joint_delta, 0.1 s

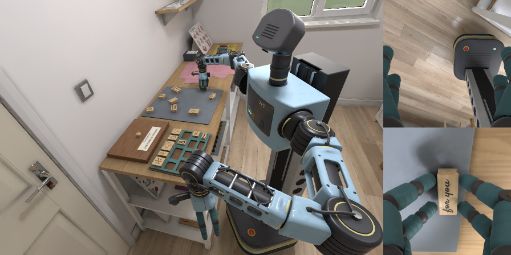R joints 104 113 -111 59 -90 80 -113, 156 -755 32, 0 0 -100, -50 -87 0, 24, tips 19 -20 131, 19 20 131, -19 20 131, -19 -20 131. L joints 99 68 -89 112 97 -98 135, 431 285 181, 0 0 -100, 0 -100 0, 112, tips 19 66 131, 19 -66 131, -19 -66 131, -19 66 131. Torso joints 666. Base. Camera 464 582 777, -9 -77 -64, -97 22 -12

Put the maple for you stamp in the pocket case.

R500500500500500500500493t500504500i500497500m500495500r500503500 B500500500
